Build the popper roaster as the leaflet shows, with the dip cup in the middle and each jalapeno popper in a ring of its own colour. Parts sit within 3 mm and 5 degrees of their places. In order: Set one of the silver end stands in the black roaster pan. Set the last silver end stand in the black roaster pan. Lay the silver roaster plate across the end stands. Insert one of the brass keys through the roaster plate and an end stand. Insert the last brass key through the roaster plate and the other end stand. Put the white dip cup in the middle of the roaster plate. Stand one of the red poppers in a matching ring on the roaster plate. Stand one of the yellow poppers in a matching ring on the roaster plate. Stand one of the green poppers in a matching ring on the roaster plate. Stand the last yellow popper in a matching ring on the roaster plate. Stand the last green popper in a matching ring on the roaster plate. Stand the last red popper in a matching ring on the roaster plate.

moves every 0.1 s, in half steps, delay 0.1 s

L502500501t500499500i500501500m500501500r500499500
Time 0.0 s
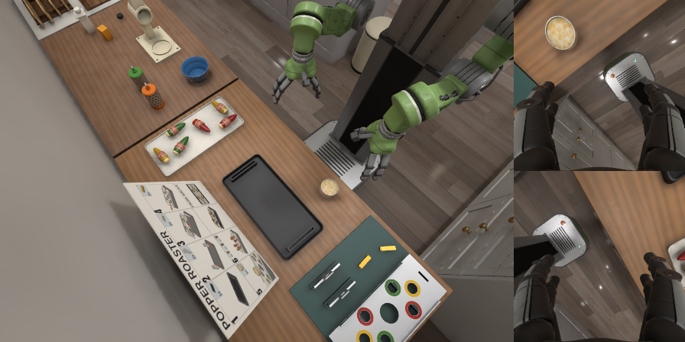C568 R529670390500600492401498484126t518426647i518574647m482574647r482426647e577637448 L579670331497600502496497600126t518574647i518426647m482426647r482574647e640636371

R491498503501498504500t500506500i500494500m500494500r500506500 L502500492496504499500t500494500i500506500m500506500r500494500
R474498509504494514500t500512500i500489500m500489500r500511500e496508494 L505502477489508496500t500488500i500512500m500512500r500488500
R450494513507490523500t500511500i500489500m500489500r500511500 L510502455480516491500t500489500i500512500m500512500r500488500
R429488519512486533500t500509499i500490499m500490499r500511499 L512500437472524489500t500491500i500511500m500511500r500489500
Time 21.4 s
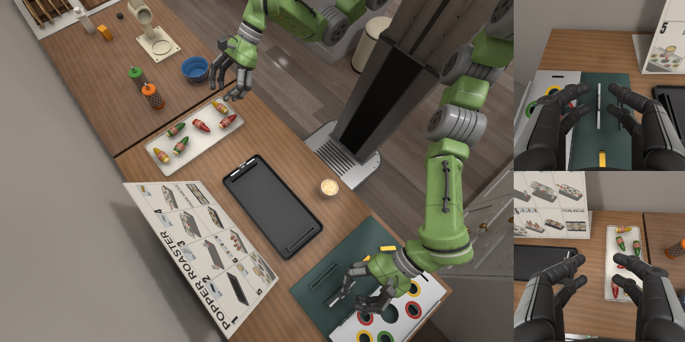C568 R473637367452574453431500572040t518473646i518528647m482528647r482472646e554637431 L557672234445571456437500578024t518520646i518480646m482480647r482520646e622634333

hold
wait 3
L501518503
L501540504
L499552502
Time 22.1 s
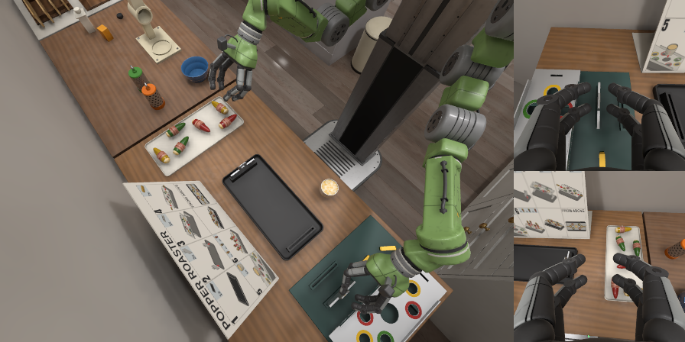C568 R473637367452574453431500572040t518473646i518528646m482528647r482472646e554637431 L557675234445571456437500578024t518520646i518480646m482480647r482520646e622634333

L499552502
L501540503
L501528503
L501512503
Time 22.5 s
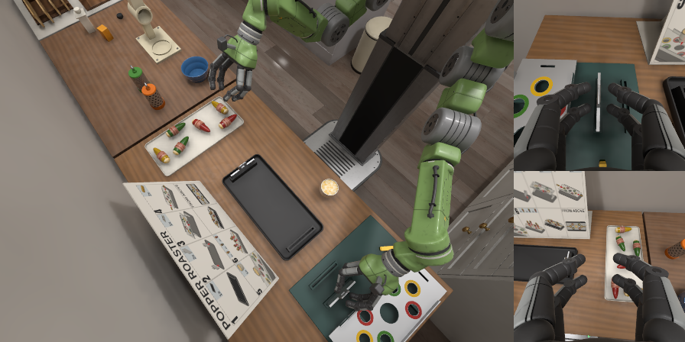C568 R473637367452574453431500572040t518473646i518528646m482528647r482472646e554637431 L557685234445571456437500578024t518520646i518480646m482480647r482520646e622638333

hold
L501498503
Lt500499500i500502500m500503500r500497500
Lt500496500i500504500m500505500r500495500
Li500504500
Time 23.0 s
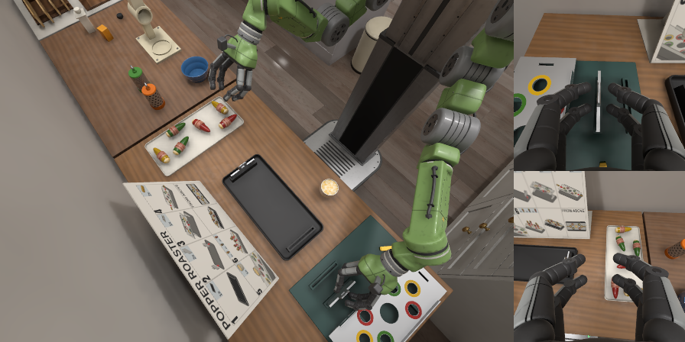C568 R473637367452574453431500572040t518473646i518528647m482528647r482472646e554637431 L557686234445571456437500578022t518519646i518481646m482481647r482518646e622638333

Lt500496501i500504500m500505500r500495500
Lt500496501i500504500m500505500r500495500
Lt500496500i500504500m500505500r500495500
Lt500495500i500504500m500505500r500495500
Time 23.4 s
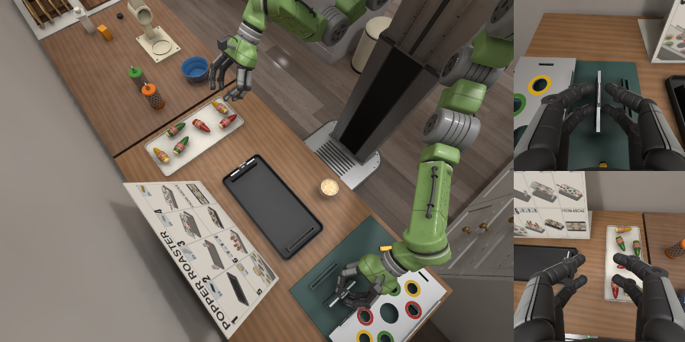C568 R473637367452574453431500572040t518473646i518528646m482528647r482472646e554637431 L557686234445571456437500578013t518515647i518485646m482486647r482513647e622638333

Lt500495500i500504500m500505500r500495500
Lt500495500i500504500m500505500r500495500
Lt500495500i500505500m500501500r500499500
Lt500499499i500505500
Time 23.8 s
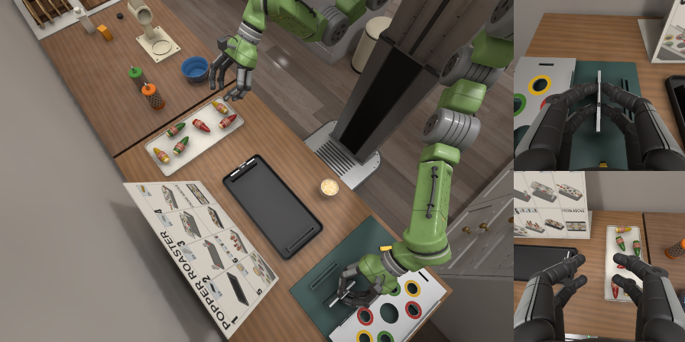C568 R473637367452574453431500572040t518473646i518528646m482528647r482472646e554637431 L557686234445571456437500578003t518509647i518490647m482490648r482509647e622638333

Lt500496498i500505498m500508497r500493497
Lt500491495i500512494m500516493r500485493
Lt500486493i500517490m500521489r500479489
Lt500486493i500518490m500521489r500479489
Li500517491
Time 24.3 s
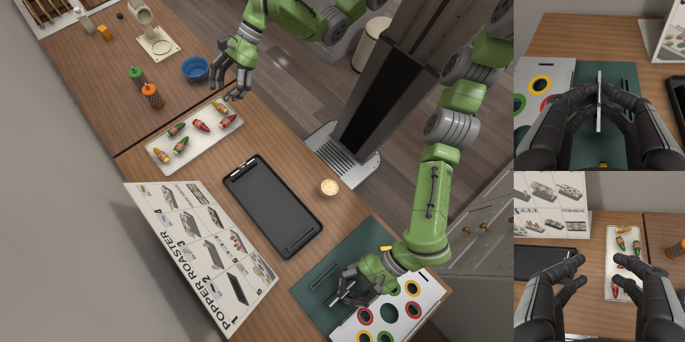C568 R473637367452574453431500572040t518473646i518528646m482528647r482472646e554637431 L557686234445571456437500578000t518508646i518492646m482492647r482507646e622638333

L501498503r500480490
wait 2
L501480503
L499460504
L491448516
L481448534
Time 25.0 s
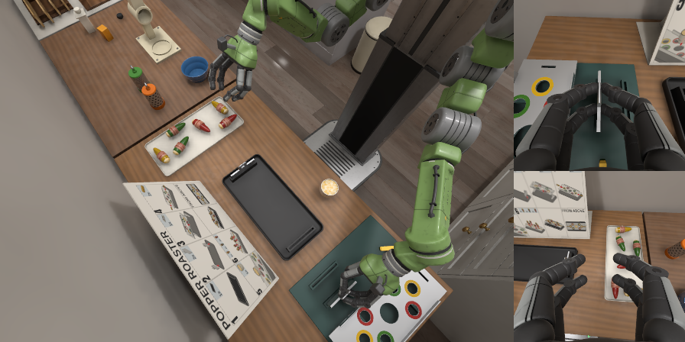C568 R473637367452574453431500572040t518473646i518528647m482528647r482472646e554637431 L557682234445571456437500578000t518507646i518492646m482492647r482507646e622637333

L465458556
L453472575
L445486585
L445494587
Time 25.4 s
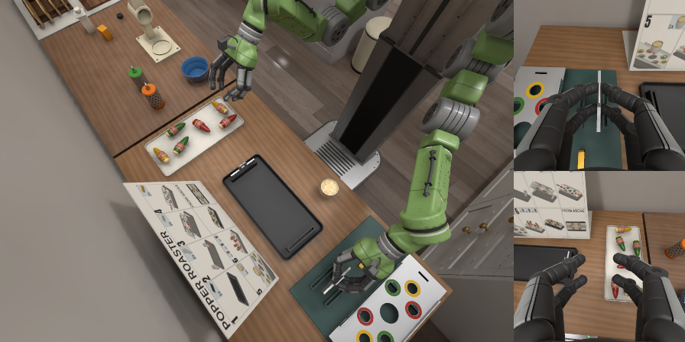C568 R473637367452574454431500572040t518473646i518528646m482528647r482472646e554637431 L549674245445571455437500577000t518507646i518492646m482492647r482507646e621636341

L445498587
L446502584
L457512568
L468520553
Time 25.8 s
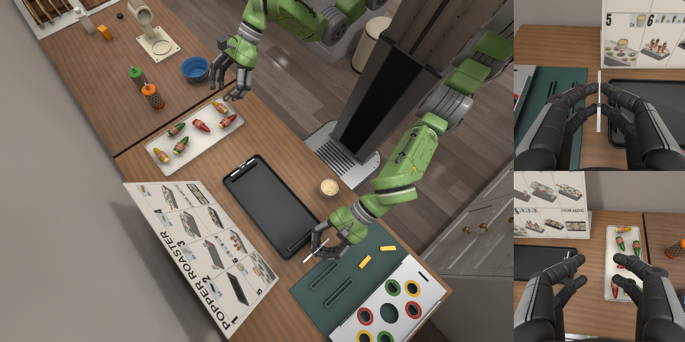C568 R473637367452574453431500572040t518473646i518528646m482528647r482472646e554637431 L538673262446571455437500577000t518507646i518492646m482492647r482507646e621637351

L478520535
L489516520
L498508508
L501502503
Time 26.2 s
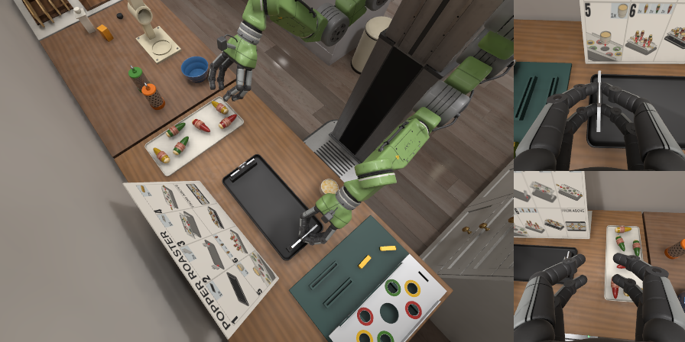C568 R473637367452574453431500572040t518473646i518528647m482528647r482472646e554637431 L532678272446571455437500577000t518507646i518492646m482492647r482507646e622638354

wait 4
L502498501
hold
hold
L502498501
hold
hold
hold
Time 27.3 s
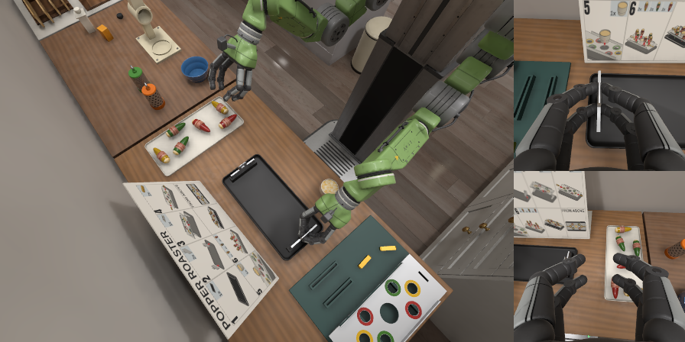C568 R473637367452574453431500572040t518473646i518528647m482528647r482472646e554637431 L532678272445571455437500578000t518507646i518492646m482492647r482507646e622639354

L502502501
L502508501501500498500
L502510501
L502508501502500501500
L502508501502500501500
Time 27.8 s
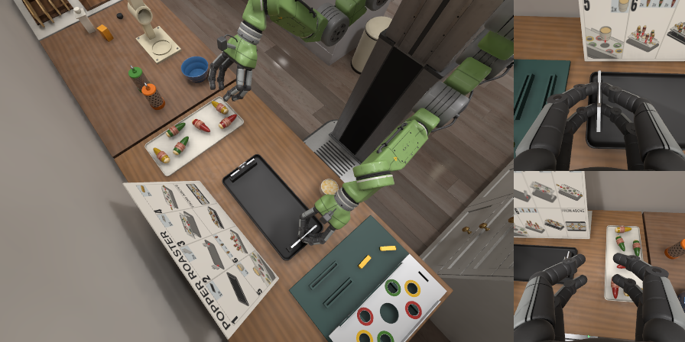C568 R473637367452574453431500572040t518473646i518528647m482528647r482472646e554637431 L532680272446572456437500578000t518507646i518492646m482492647r482507646e621639354

L502510501
L502510501
L501510503
L501510503
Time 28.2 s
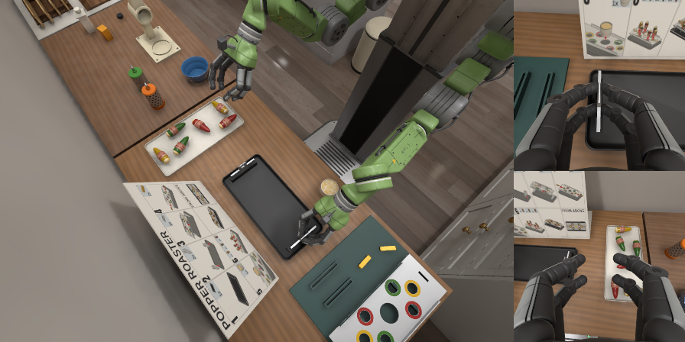C568 R473637367452574453431500572040t518473646i518528647m482528647r482472646e554637431 L532682272446572456437500578000t518507646i518492646m482492647r482507646e621639353

L502510501
L502508501
L501508503
L501510503
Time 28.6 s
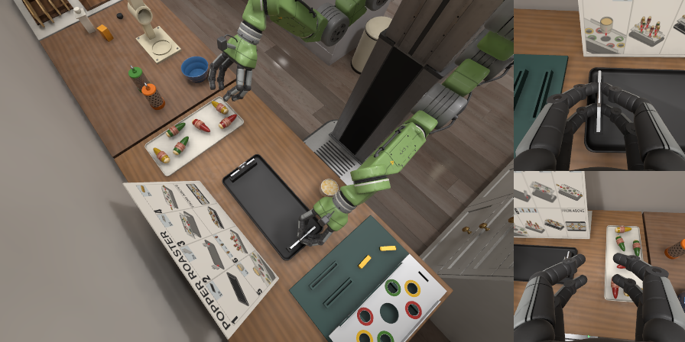C568 R473637367452574453431500572040t518473646i518528646m482528647r482472646e554637431 L532685272446572456437500578000t518507646i518492646m482492647r482507646e621640353

L502510501
L502510501
L502508501
hold
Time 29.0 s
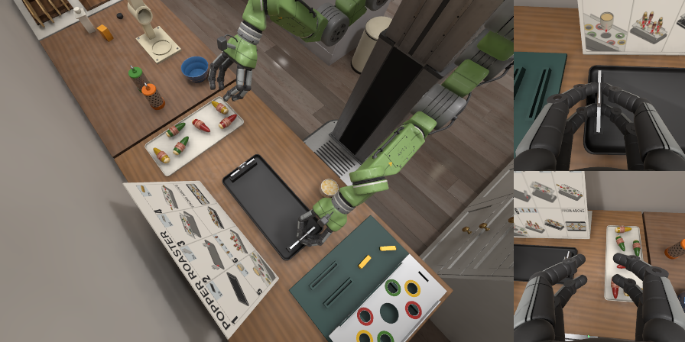C568 R473637367452574453431500572040t518473646i518528647m482528647r482472646e554637431 L532687272446572456437500578000t518507646i518492646m482492647r482507646e621641353

hold
hold
Lt500491497i500514494m500516493r500484493
Lt500513504i500490504m500492503r500509503
Lt500553503i500449504m500453504r500547504
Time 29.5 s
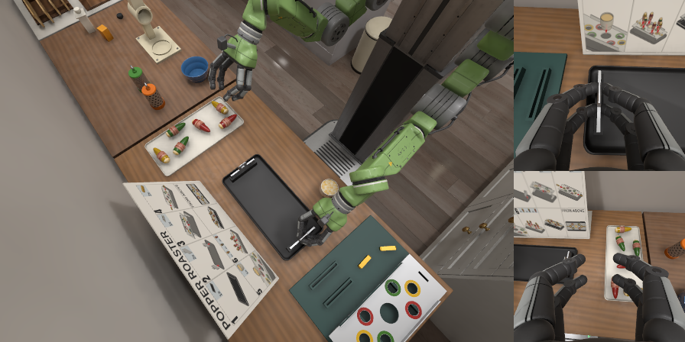C568 R473637367452574453431500572040t518473646i518528647m482528647r482472646e554637431 L532687272445571456437500578000t518508646i518492646m482492647r482508647e621641353

Lt500581489i500416489m500419491r500582491
Lt500571481i500422481m500423482r500577483
Li500455482m500449479r500551479
Lt500518487i500478485m500474483r500525483
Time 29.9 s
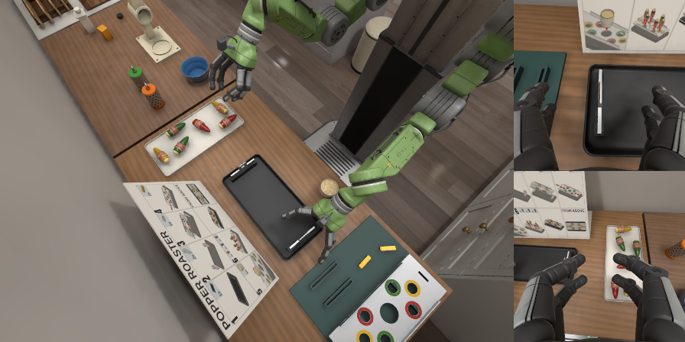C568 R473637367452574453431500572040t518473646i518528647m482528647r482472646e554637431 L531688272446572456437500578126t518589637i518412639m482415641r482585641e621641353

R503498503 Lt500509493m500488491r500512491
Li500494495
Lt500502497
L502488501t500500499
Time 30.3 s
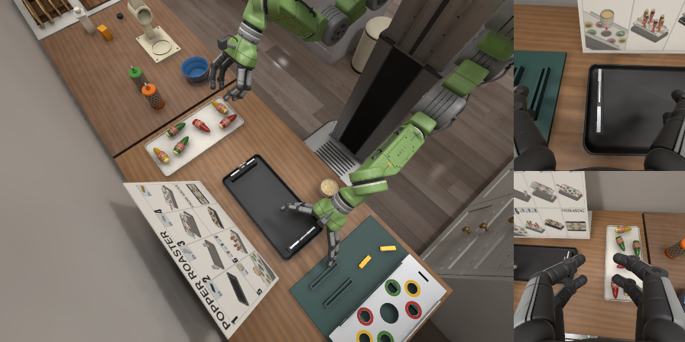C568 R473637367452574453431500572040t518473646i518528647m482528647r482472646e555637431 L532688272446572456437500578126t519601628i518400630m482399630r482602629e621641353

L501468503
L513452492501500496500t500494505i500507504m500507504r500493504
L532450472507500492500t500489509i500513508m500512508r500487508
L553462454510500488500t500488510i500513508m500513508r500487508
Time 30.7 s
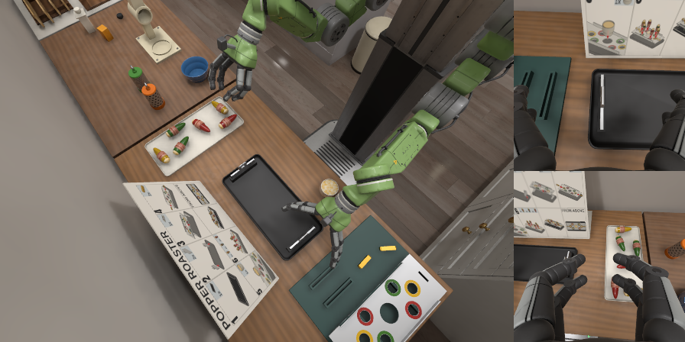C568 R473637367452574453431500572040t518473646i518528647m482528647r482472646e554637431 L534681270447573457437500578126t519598630i518402632m482403632r482598631e621639353

L569480436513500485500t500488509i500512508m500512508r500488508
L578494428514500481500t500494504i500506504m500507504r500494504
L578496426515500480500t500496503i500504503m500505503r500495503
L579498429515500480500t500497502i500503502m500503502r500496503
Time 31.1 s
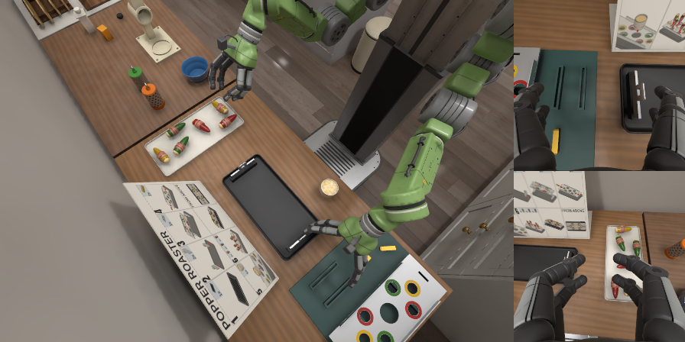C568 R473637367452574453431500572040t518473646i518528647m482528647r482472646e554637431 L549678256456583465437500578126t519585640i518415640m482416640r482586639e619633344

L579496429514500481500t500501500i500501500m500499500r500499501
L579496429514500481500t500498501i500506503m500505503r500495503
L579496429514498481500t500499501i500501501m500501501r500498501
L579498429514498481500t500496502i500504502m500506503r500494503e497464417
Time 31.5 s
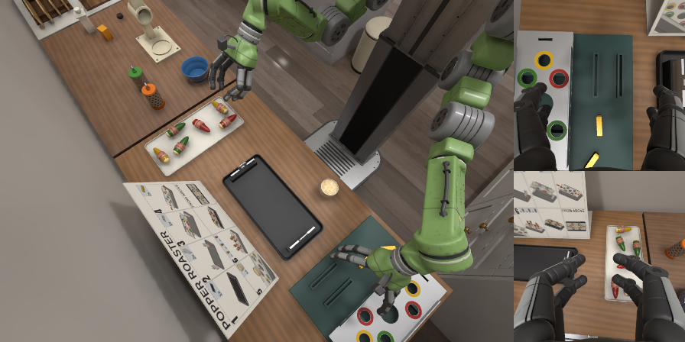C568 R473637367452574453431500572040t518473646i518528647m482528647r482472646e555637431 L566678240469592475437499578126t519583641i518419642m482418642r482582642e618626328

Re497502497 L576502432512500481500t500491504i500512505m500513505r500486505e499478418
L568504438509500484500t500499500i500499500m500499499r500501500
L557504447508500488500t500503499r500505498
L544502462505500491500t500505498
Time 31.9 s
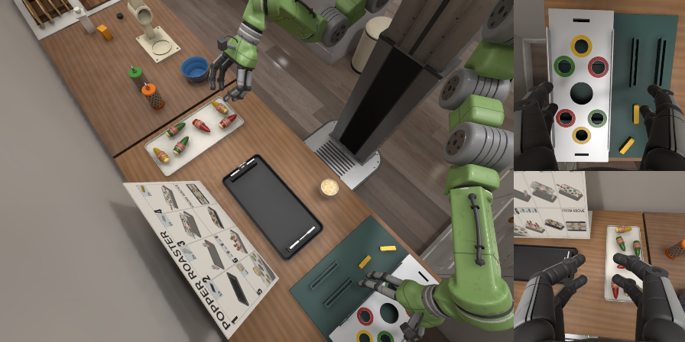C568 R473637367452574453431500572040t518473646i518528646m482528647r482472646e554637431 L582679226480597485437499578126t519579643i518423644m482424644r482576644e618619311

L531502476502498494500
L516500488
Lm500499500
hold
